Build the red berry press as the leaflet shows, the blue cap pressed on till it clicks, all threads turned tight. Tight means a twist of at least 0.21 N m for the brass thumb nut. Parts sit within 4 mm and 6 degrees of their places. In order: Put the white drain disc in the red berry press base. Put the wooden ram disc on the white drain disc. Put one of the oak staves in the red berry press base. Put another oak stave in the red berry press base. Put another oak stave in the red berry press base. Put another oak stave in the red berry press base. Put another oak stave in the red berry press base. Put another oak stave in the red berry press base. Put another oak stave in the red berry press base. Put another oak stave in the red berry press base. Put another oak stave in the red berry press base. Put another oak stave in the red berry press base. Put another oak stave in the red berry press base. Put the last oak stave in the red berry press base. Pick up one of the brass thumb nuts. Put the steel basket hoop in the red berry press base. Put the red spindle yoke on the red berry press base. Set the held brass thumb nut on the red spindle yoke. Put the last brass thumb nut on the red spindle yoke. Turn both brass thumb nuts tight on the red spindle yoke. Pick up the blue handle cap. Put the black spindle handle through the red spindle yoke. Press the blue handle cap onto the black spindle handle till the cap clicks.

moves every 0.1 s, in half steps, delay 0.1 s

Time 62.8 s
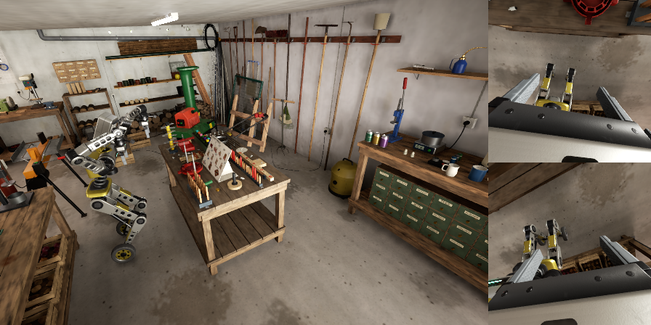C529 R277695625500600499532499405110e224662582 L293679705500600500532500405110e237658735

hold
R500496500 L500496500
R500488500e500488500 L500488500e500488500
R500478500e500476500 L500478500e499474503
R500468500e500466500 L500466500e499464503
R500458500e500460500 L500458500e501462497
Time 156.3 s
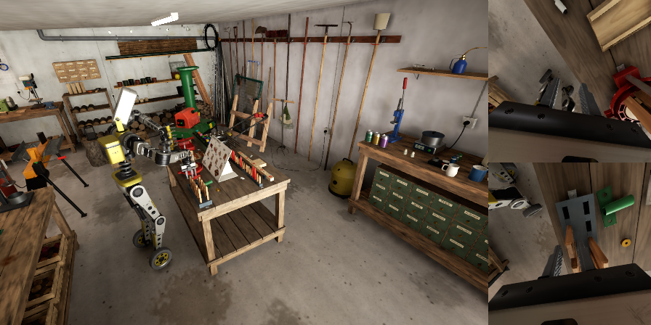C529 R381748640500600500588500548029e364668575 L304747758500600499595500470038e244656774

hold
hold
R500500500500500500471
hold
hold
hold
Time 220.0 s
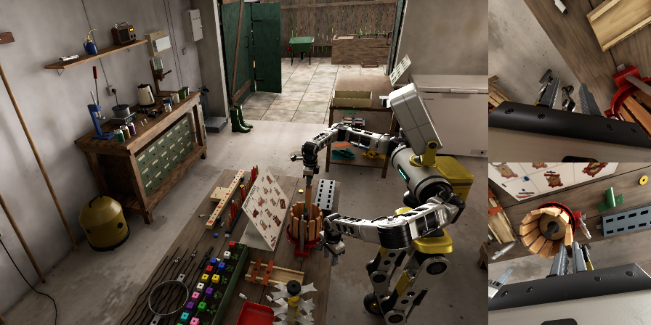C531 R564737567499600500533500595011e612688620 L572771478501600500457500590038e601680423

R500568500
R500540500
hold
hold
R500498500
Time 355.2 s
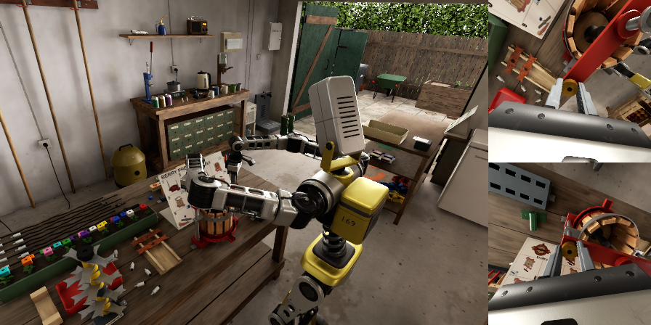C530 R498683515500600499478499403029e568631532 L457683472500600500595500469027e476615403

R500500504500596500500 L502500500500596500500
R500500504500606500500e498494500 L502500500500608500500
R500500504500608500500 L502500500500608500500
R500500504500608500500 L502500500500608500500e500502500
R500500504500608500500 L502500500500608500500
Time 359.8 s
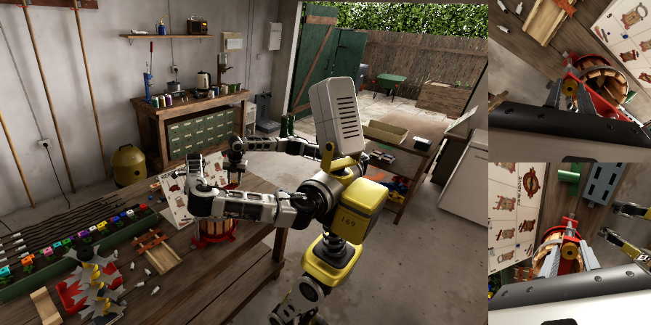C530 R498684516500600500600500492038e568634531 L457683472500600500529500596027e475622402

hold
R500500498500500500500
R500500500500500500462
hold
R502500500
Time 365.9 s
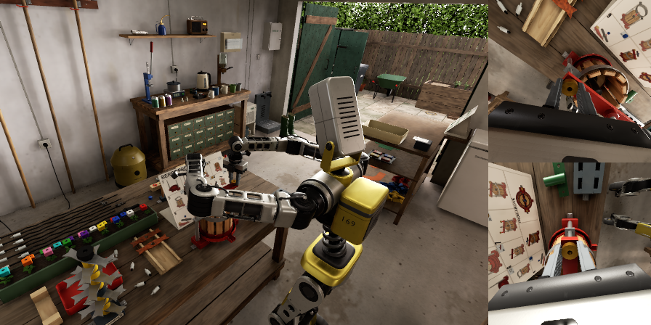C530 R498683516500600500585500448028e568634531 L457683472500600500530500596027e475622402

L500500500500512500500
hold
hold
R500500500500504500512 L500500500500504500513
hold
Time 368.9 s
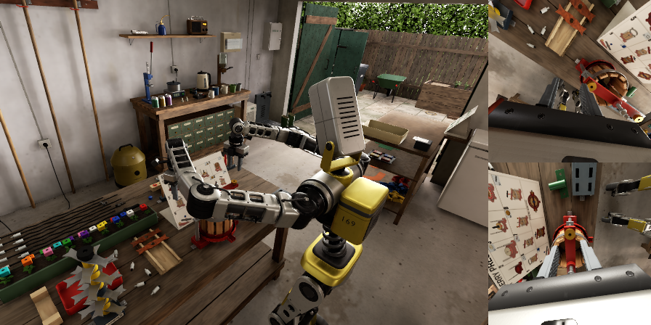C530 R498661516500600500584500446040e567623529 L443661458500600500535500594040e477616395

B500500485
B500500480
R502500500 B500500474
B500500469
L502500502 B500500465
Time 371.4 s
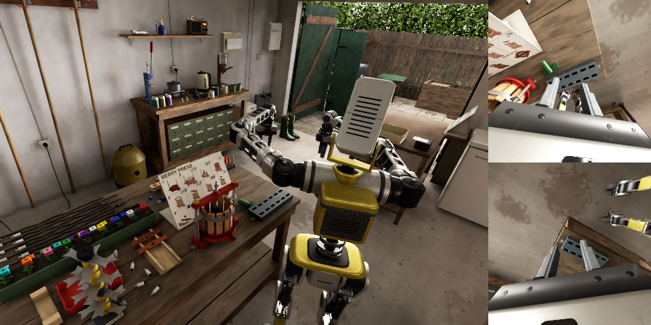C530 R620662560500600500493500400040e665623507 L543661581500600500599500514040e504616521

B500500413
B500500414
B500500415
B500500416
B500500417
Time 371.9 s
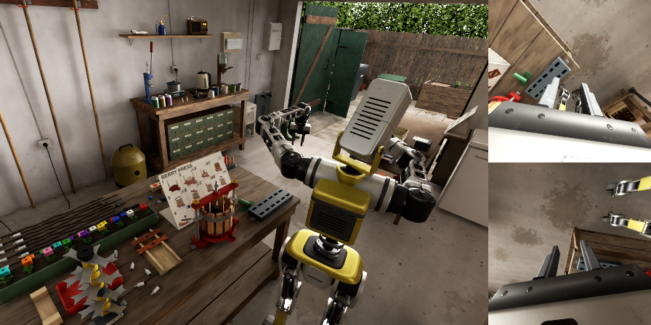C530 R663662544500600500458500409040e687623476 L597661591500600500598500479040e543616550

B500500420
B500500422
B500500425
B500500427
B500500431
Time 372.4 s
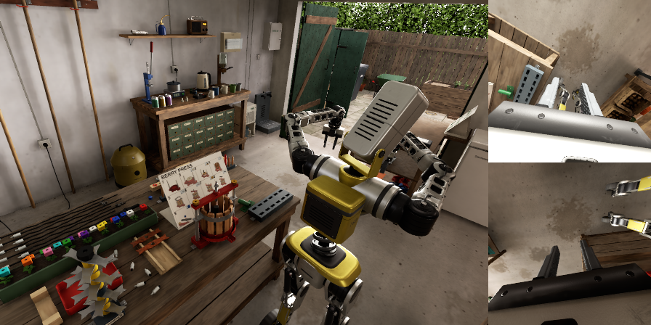C530 R691661521500600500434500425040e695623448 L642661584500600500587500451040e578616561

B500500434
L498500500 B500500438
B500500441
B500500445
B500500449
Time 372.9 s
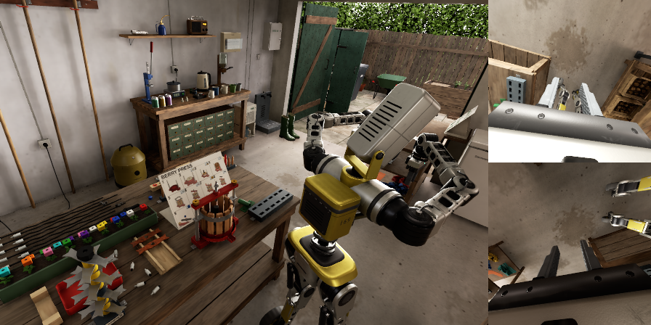C530 R707661498500600500419500441040e695623429 L673661571500600500575500434040e602616562

B500500454
B500500459
R500500502 L498500502 B500500464
B500500468
B500500473
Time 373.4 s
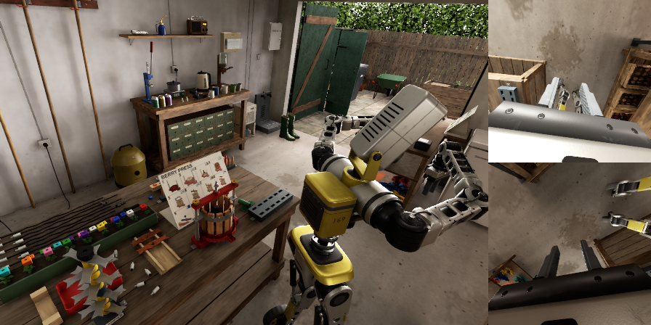C530 R717662478500600500410500456040e692623411 L695661555500600500562500421040e625616559

B500500479
B500500484
R498500502 L498500502 B500500489
B500500494
hold
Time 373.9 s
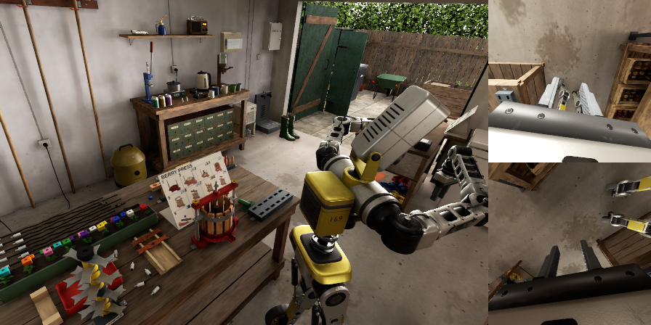C530 R719661470500600500407500462040e691623406 L703661549500600500557500418040e632616557

hold
hold
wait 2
B503500503
B508500509
B513500516
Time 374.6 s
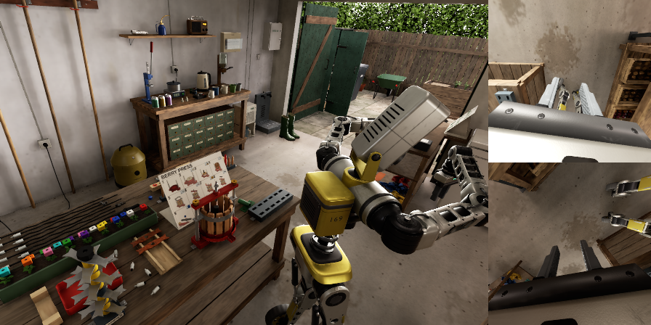C530 R720661471500600500408500461040e692623407 L703661550500600500557500418040e632616558

B519500522
R500500502 L500500502 B524501528
B530501535
L500502502 B535501541
B539502546
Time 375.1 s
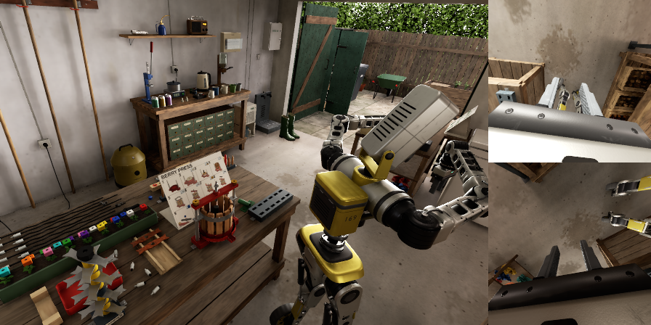C530 R728661489500600500413500451040e708623422 L702661565500600500566500425040e631616565

B543502551
L498500502 B548503557
R500502502 B553503562
B556503566
B559504570
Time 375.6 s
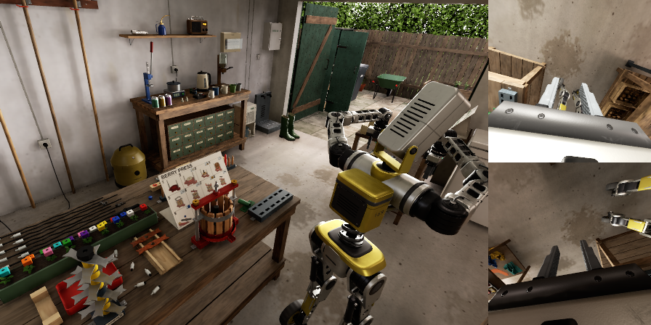C530 R739662524500600500425500433040e734623455 L697661593500600500581500441040e627616577

B562504574
R498500502 B565505577
L500502502 B568505580
B570505582
B571505584
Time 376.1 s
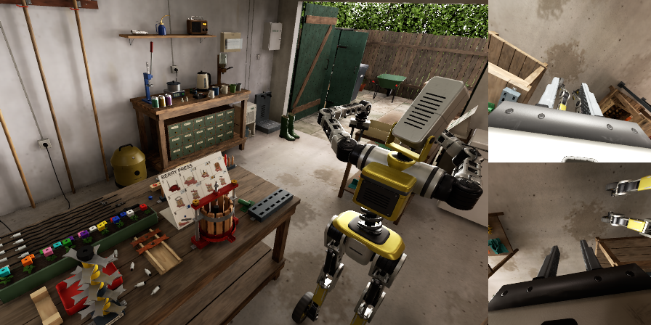C530 R741662568500600500445500416040e752623494 L683661623500600500593500464040e621616589

B571506585
L498500500 B572506586
B573506586
B573506586
B572506585
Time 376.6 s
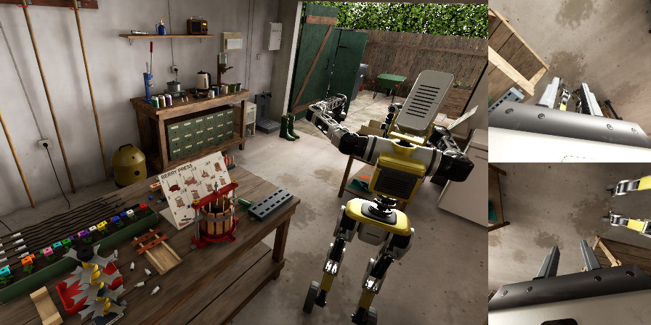C530 R726662625500600500477500403040e762623565 L653661657500600500600500499040e604616604

B571505584
B569505582
B568505580
B566505578
B563504575
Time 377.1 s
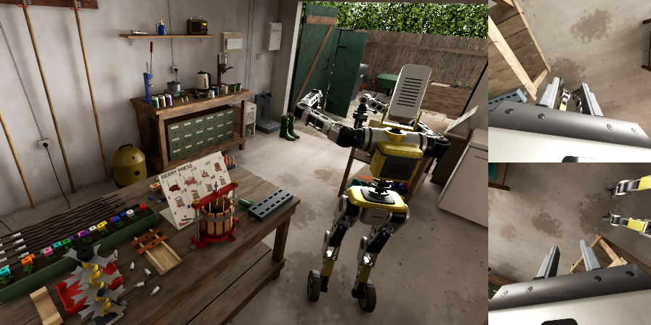C530 R701662665500600500505500400040e753623611 L622661675500600500597500526040e591616610

B560504571
B556504567
L500500500 B553503563
B549502558
B545502553
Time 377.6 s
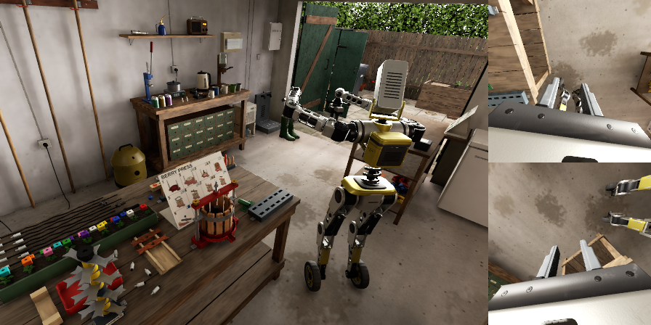C530 R666662695500600500532500405040e728623663 L587661684500600500586500551040e574616613

B540502547
B535502542
R502498500 B530501536
L502498500 B525500530
B520500523
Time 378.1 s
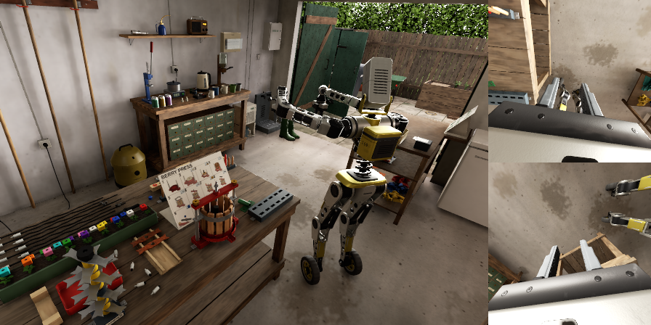C530 R644662708500600500546500411040e710623685 L567661684500600500577500563040e565616613

B515500517
R502500500 L502500500 B509500511
hold
hold
hold
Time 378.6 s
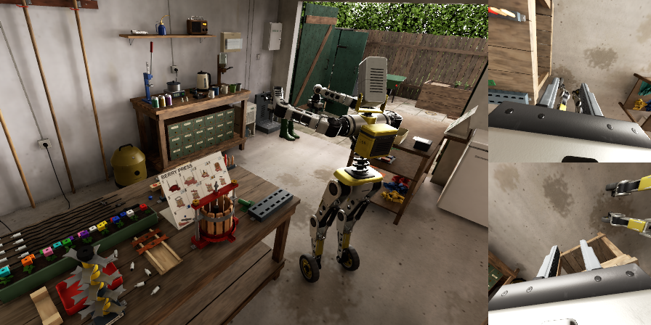C530 R639662710500600500549500413040e706623690 L563661684500600500575500566040e563616613

hold
hold
hold
B504500502
B508500504
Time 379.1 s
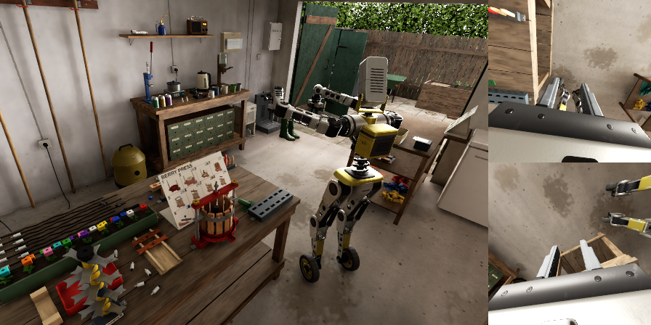C530 R639661710500600500549500413040e706623690 L563661684500600500575500566040e563616613

B513500506
B516500507
B520500509
B525500511
B529500513
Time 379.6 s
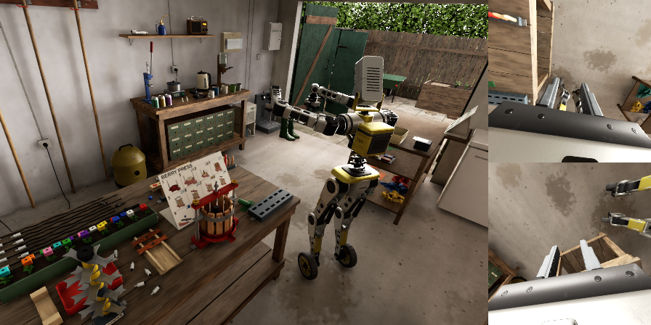C530 R633661718500600500551500414040e700623700 L557661689500600500573500568040e559616618

B532501515
B536501516
B540501518
B543501519
B547501521
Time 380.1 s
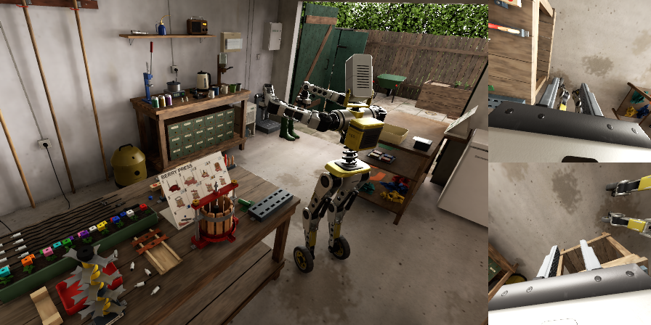C530 R619661731500600500556500417040e689623714 L546661698500600500569500572040e553616626

B550501523
R498500500 B553501524
B556501525
B559501527
B561502528
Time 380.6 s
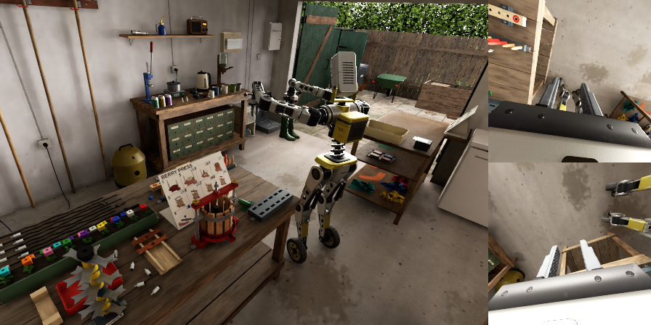C530 R595661753500600500564500423040e664623745 L525661713500600500561500579040e538616643

B564502529
L498500498 B566502530
B568502531
B570502532
B572502532
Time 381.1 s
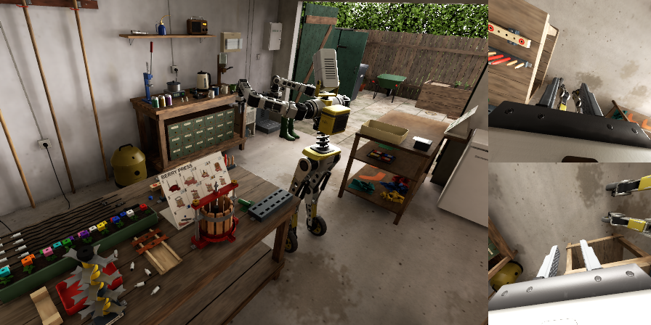C530 R567661772500600500571500430040e640623769 L502661726500600500553500585040e524616655

B573502533
B574502534
B576502534
B576502534
B577503535
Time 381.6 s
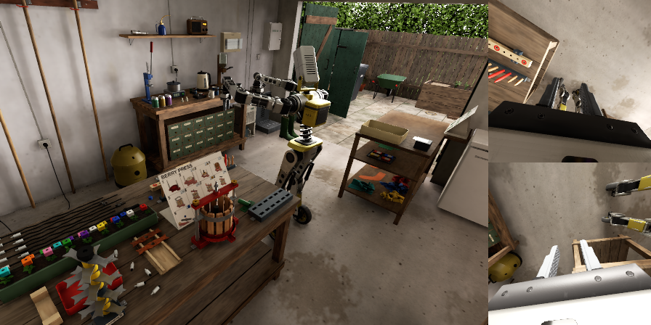C530 R527661795500600500580500441040e596623804 L469661740500600500541500591040e498616674

B577503535
B577502535
B576502535
B576502535
B576503534
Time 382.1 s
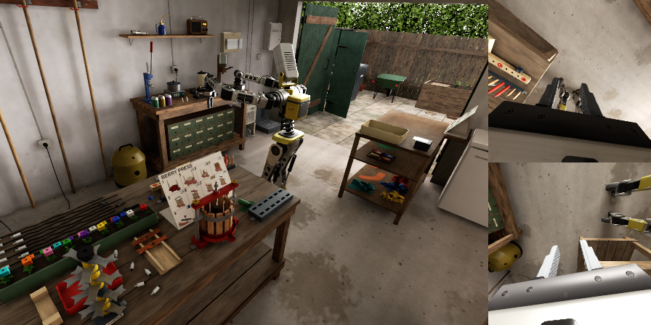C530 R487661810500600500588500452040e554623828 L436661748500600500529500596040e473616687

B575503534
B574502533
B572502533
B571502532
B569502531
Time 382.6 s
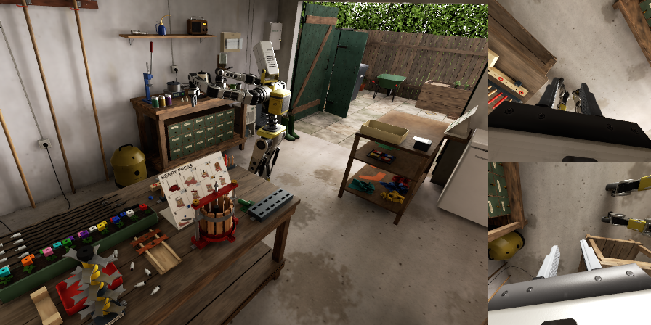C530 R446661820500600500593500463040e511623846 L404661752500600500517500599040e449616696

B567502530
B565502530
B563502529
B561501527
B558501526
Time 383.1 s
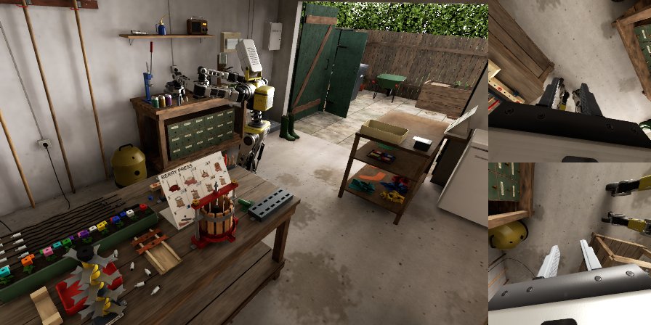C530 R410661824500600500596500473040e472623857 L375661752500600500506500600040e426616701

B554501525
L502500500 B551501523
B548501522
B545501520
B542501519
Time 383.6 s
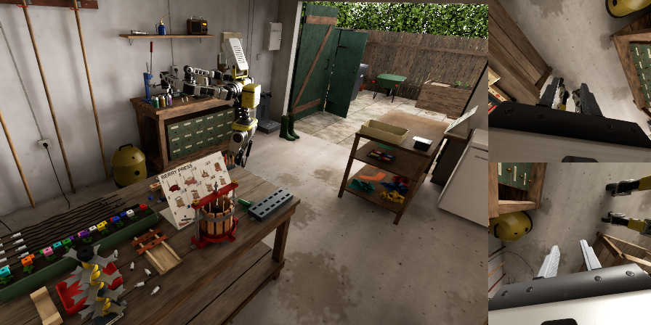C530 R382662825500600500598500482040e440623863 L353661750500600500497500600040e408616704

R502500500 L500500500 B538501517
B534500516
B531500514
B527500512
B522500510
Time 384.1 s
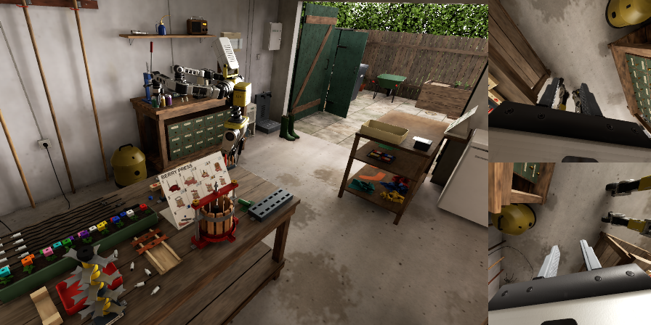C530 R363662824500600500599500487040e419623866 L339661748500600500491500600040e396616705

B518500508
B514500506
B510500505
B506500503
hold
